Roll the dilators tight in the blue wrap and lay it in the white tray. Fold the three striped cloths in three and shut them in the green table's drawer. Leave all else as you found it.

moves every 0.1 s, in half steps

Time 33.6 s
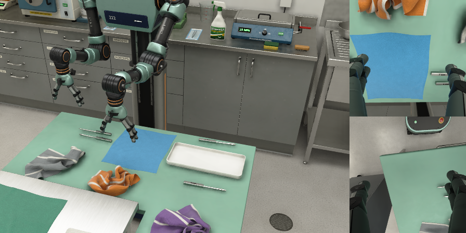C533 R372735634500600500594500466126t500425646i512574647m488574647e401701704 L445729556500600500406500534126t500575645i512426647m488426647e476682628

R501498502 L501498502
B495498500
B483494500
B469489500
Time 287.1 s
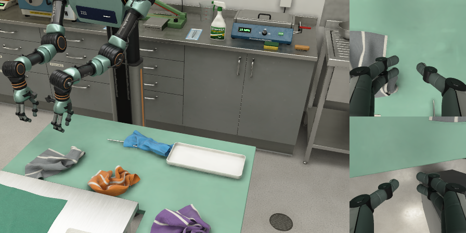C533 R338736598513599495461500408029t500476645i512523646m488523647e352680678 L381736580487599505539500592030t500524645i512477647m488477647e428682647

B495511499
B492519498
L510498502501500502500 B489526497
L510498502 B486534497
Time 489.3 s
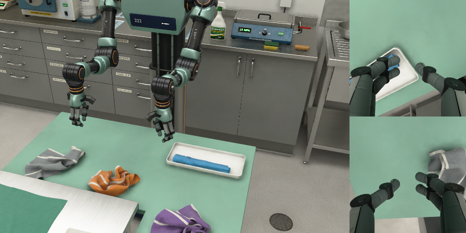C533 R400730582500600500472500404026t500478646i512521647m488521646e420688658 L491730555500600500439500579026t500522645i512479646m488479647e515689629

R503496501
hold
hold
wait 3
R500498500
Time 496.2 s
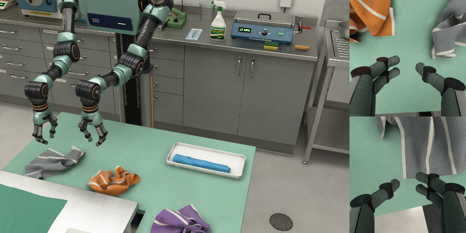C533 R366743566501600499451500413026t500478646i512522647m488521646e376678646 L421733550500600500408500539026t500522645i512479646m488479647e453682623

hold
R501504502
R501510502
R500520504501502502500
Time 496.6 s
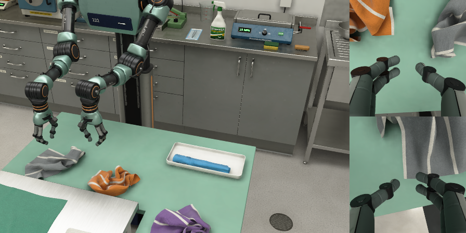C533 R366744567501600499451500413026t500478646i512522647m488521646e376678647 L420733550500600500408500539026t500522645i512479646m488479647e453682623

R499528509
R498532511501502502500
R499534509
R500532504
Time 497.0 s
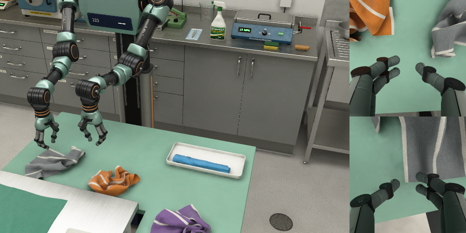C533 R365752568500600500450500413026t500478646i512522647m488521646e375678647 L420733550500600500408500539026t500522645i512479646m488479647e453682623

R501530502
R501522502
R501514502
hold
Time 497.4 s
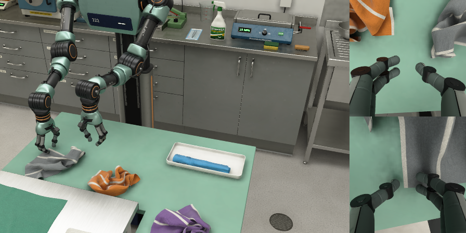C533 R365757568500600500450500413026t500478646i512522647m488521646e374677645 L420733550500600500408500539026t500522645i512479646m488479647e453682623

hold
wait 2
R501498504
R501500504
R501502504
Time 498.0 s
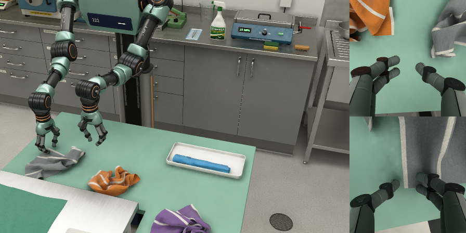C533 R365757568500600500450500413026t500478646i512522647m488521646e374677645 L420733550500600500408500539026t500522645i512479646m488479647e453682623

R501504502
R501504502
R501504504
hold
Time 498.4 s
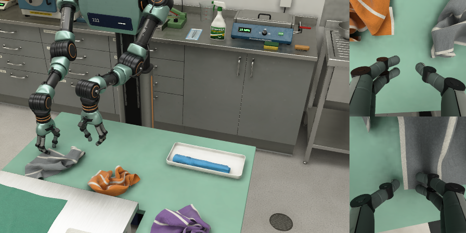C533 R365758568500600500450500413026t500478645i512521646m488521646e373676644 L420733551500600500408500539026t500522645i512479646m488479647e453682623

Rm500501501
Rt500499500
hold
Rm500502501
Ri500501501
hold
Rt500504500i500497501m500498501
Ri500496500m500496500
Rt500505500i500495500
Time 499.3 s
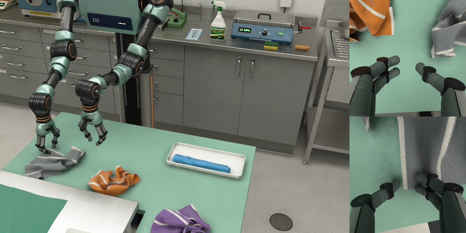C533 R365758568500600499450499413023t500479645i512520647m488520646e373676644 L420733550500600500408500539026t500522645i512479646m488479647e453682623

Rt500505500i500495500m500496500
Rt500505500i500495500m500496500
Rt500505500i500496500
Rt500505500i500496500m500496500
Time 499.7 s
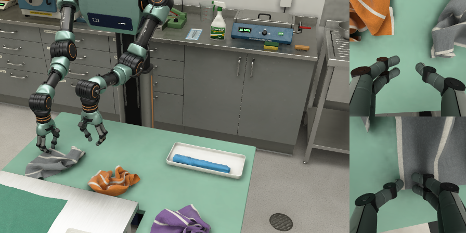C533 R365758568500600500450500413011t500485645i512513646m488514646e373676644 L421733550500600500408500539026t500522645i512479646m488479647e453682623

Rt500505500i500496500
Rt500505500i500496500m500497500
Rt500504500i500496500m500497500
Rt500504500i500496501m500497501
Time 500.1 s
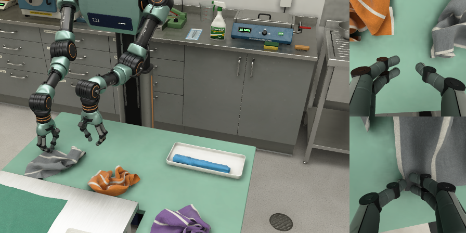C533 R366758568500600500450500413003t500490645i512510646m488511646e373676644 L421733550500600500408500539026t500522645i512479646m488479647e453682623

Rt500504500i500496501m500497501
Rt500505500i500496500m500496500
Rt500505500i500494500m500495500
R500504506t500501499m500495500
